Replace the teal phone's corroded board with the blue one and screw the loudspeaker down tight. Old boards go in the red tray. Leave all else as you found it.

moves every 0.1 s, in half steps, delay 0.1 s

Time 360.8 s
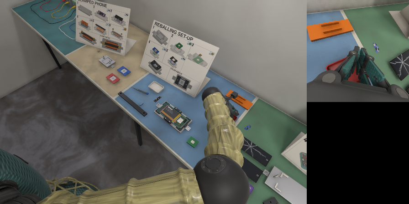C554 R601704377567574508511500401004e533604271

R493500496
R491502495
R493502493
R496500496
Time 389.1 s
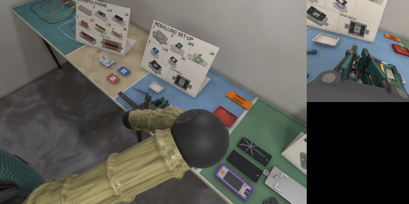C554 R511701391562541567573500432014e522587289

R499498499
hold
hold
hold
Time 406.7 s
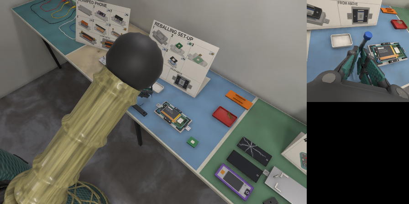C554 R490698406568569526536500407008e490567323

hold
hold
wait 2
R499502499
hold
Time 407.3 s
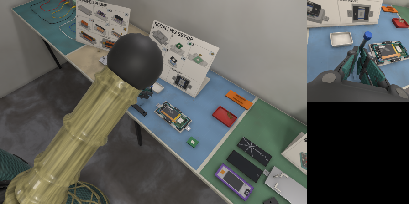C554 R490698406568569526536500407008e490567323

R500504500
hold
R499502501
hold
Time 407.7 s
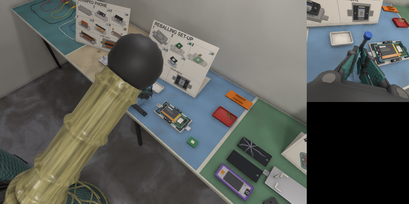C554 R490699406567569526536500407008e490568323

R499502499
hold
R500500500
hold
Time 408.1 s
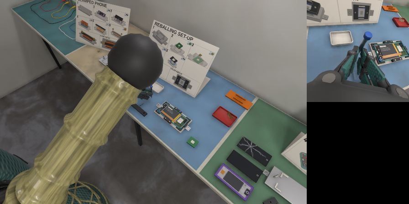C554 R490699406567569526536500407008e490568324

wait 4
R500500500
hold
hold
R497500500
hold
hold
R500500500
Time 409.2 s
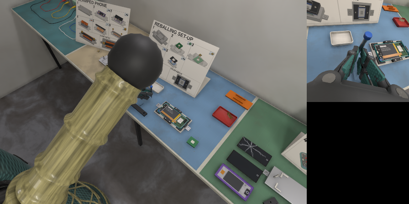C554 R490700406568569526536500407008e490568324

hold
R500500500
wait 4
R500502500
hold
hold
R500500500497500506500
R500500500494500516500
R499498499492500523500
R499500499490500526500
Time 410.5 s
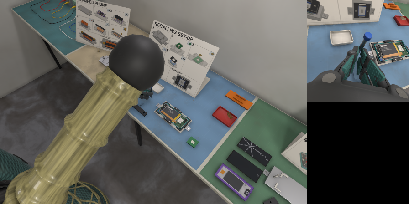C554 R490699406562574524536500407008e493568320

R499502499490500526500
R499502499490500526500
R499504499490500526500
R501504499490500526500
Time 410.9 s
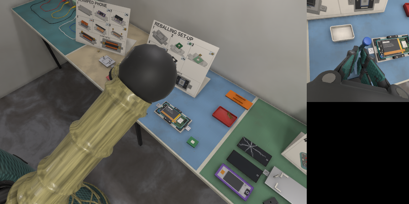C554 R489698406550585519536500407009e497568314

R501504499488500527500
R501504499490500529500
R501504499490500529500
R501504499488500527500
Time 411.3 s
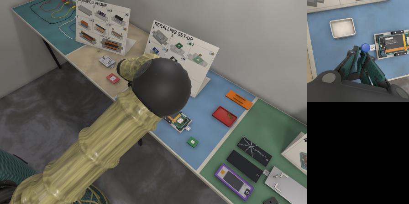C554 R489697406531594512536500407008e506573307

R500504500488500527500
R503504500488500527500
R503504500488500527500
R503504500488500527500
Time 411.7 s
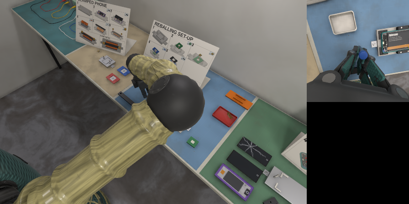C554 R489696406513599505536500407008e512580303

R501504499491500522500
hold
R500508500499500504500
R500508500
